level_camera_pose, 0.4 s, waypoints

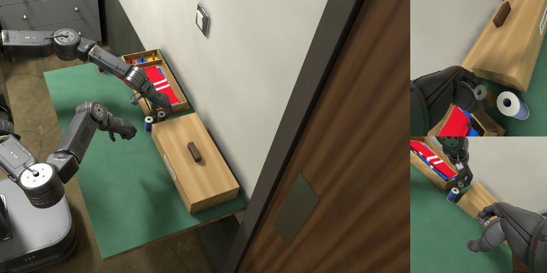R -163 1183 922, 0 100 0, 91 0 41, 45, tips 13 11 104, 20 68 105, 5 68 106, -8 34 55, -18 33 50. L -32 1277 1121, 5 100 0, -99 5 10, 25, tips 13 -19 104, 20 -58 105, 5 -56 105, -8 -35 48, -18 -34 44. Base. Camera 1335, 9 78 62, 99 -11 0
R459796480500600500591500541045t500500500i500500500m500500500r500500500l500500500 L492819530505600500401505510025t500500500i500500500m500500500r500500500l500500500 B500500500

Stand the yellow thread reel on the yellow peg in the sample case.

R459796480501600500591499541046t500499500l500500499 L490807540505600500401505510010t501482495i499508498m500507498r499499499l500499499
